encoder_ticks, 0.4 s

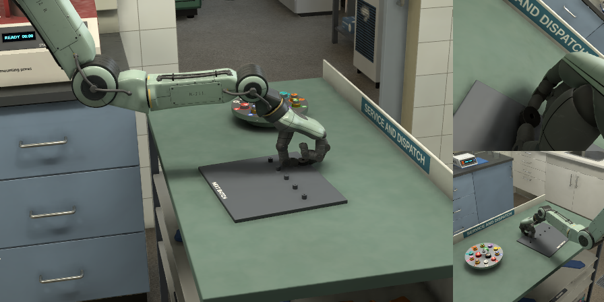R joints 15 19 74 7 -55 -11, 707 -125 887, 3 0 -100, 99 -10 3, 11, tips 23 34 128, 24 76 130, 8 53 84, -13 48 75. Torso joints 788. Base. Camera 75 -1654 1640, 25 88 -39, 96 -29 -3
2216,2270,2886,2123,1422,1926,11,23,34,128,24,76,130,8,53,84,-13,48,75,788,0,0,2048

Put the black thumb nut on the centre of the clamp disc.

2210,2268,2942,2115,1369,1939,0,23,41,126,25,68,127,8,53,78,-13,50,70,788,0,0,2048
